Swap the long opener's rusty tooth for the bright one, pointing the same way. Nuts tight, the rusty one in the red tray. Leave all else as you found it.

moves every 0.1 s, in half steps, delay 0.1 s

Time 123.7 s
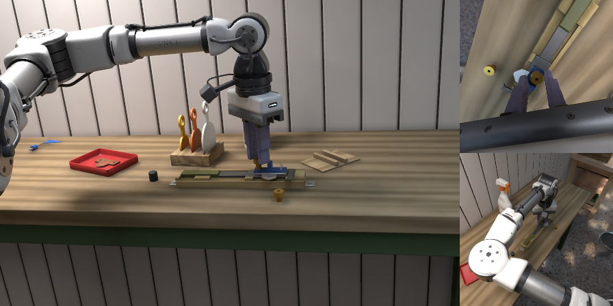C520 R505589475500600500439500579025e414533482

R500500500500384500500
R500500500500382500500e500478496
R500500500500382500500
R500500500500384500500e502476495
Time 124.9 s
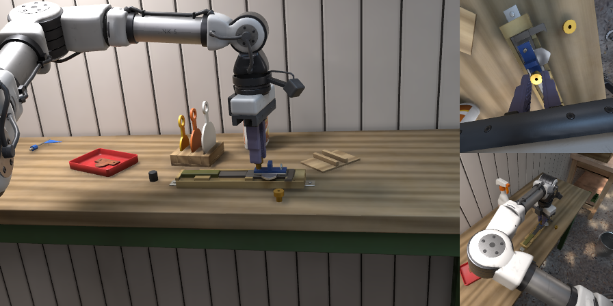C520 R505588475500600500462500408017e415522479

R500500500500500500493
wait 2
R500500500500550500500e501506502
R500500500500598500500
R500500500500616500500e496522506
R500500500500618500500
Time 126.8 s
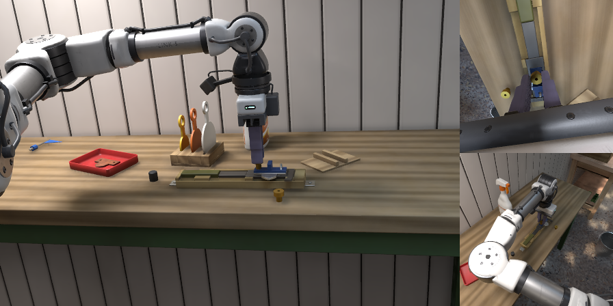C520 R505588475500600500526500597017e415536482

R502502499502618499500e503510501
R502502499500618500500
R500502500500618500500e503512501
R500502500500618500500
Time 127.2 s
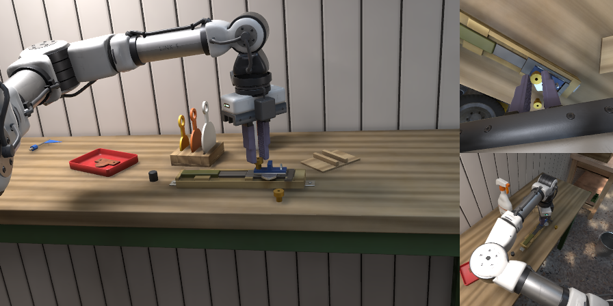C520 R505588475500600500591500542017e415539482

R500502500500618500500e498510501
R500502500500618500500
R500502500500618500500e500504500
R499502498500616500500
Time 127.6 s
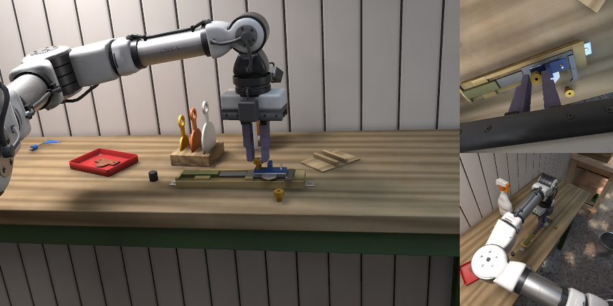C520 R505588475500600500590500456017e415542483

R499502498500616500500e498510501
R500502500500610500510
R500502500498570501508
hold
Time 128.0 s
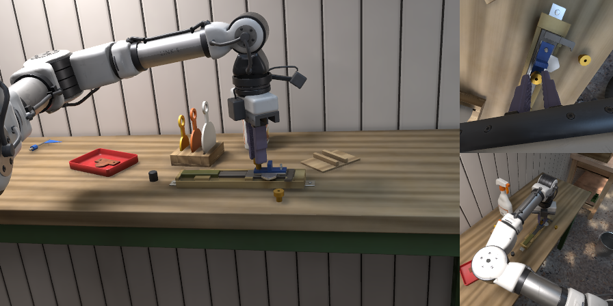C520 R505588475500600501525500403017e415543483

R500500500500504500500
hold
hold
hold
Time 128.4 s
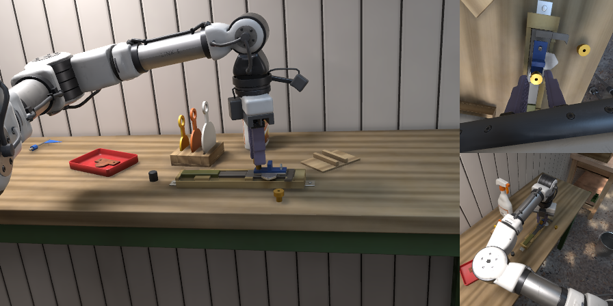C520 R505589475500600500514500401025e416544483

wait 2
R500500500500450500500e496492500
R500500500500402500500
R500500500500384500500e496490500
R500500500500384500500
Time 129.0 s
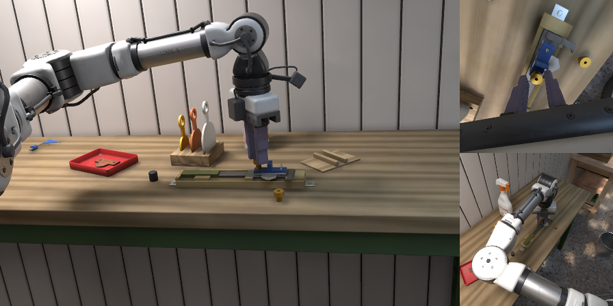C520 R505589475500600500548500412025e415543483

R500500500500384500500e497486499
R502500499500382500500
R500500500500382500500e502490499
R500500500500384500500
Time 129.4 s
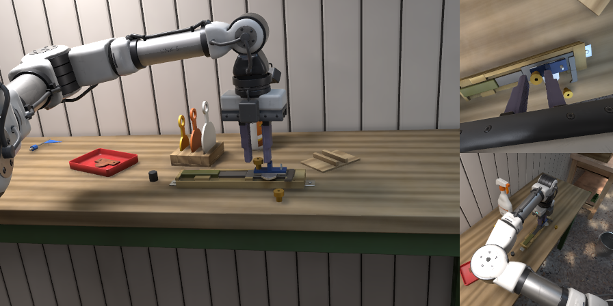C520 R505589475500600500598500481025e415541483

R500500500500384500500e497488499
R500500500500382500500
R500500500500382500500e497488499
R500500500500384500500e499482498
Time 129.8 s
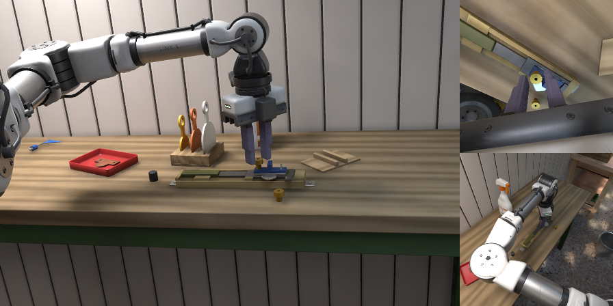C520 R505589475500600500577500564025e415539482

R500500500500384500500
R500500500500384500500e497490499
R498500501500382500500e499486498
R498500501500382500500e501482497
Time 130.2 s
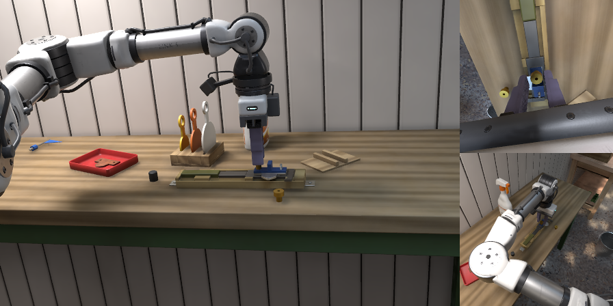C520 R505589475500600500500500600025e415536482

R500500500499384498500
R502498499499384498500e501484497
R500500500498384501500
R500500500500382500500e498478496
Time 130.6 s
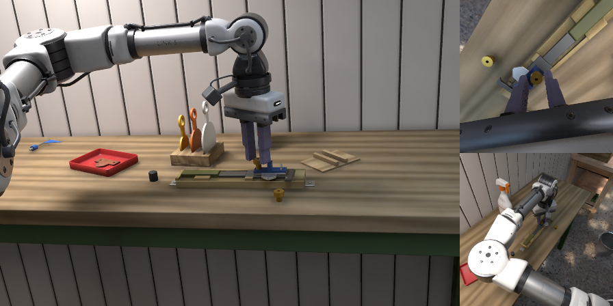C520 R505589475500600500423500564025e414532482

R500500500500382500500
R500498500500384500500e500476496
R500500500500384500500
R500500500500384500500e499474494
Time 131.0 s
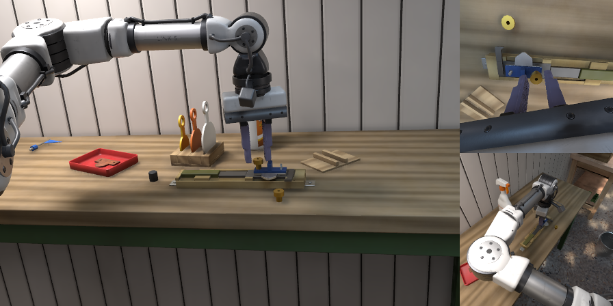C520 R505589475500600500402500482025e414528481

R500500500499382498500
R500500500500390500486e499478494
R500500500500428500500
R500500500500470500500
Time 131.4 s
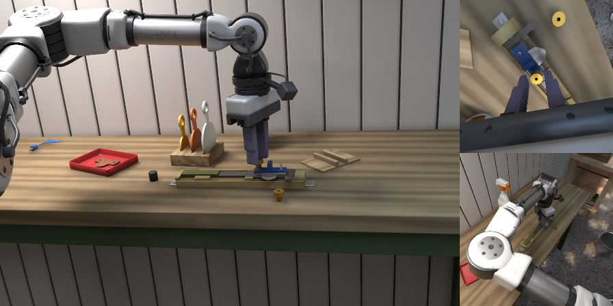C520 R505589475500600500450500414025e415523480

R500500500
hold
hold
R500500500500500500493
R500500500500500500504
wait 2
R500500500500548500500
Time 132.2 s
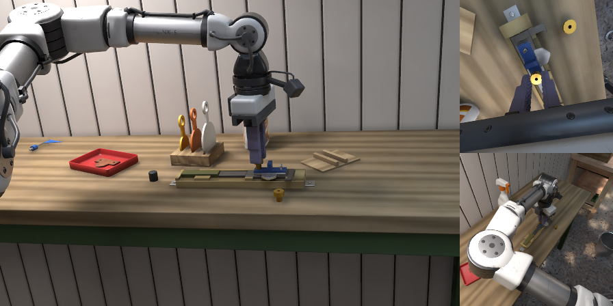C520 R505589475500600500462500408017e415522479

R500500500500598500500e498518505
R500500500500616500500
R500500500500618500500e498522505
R500502500500618500500
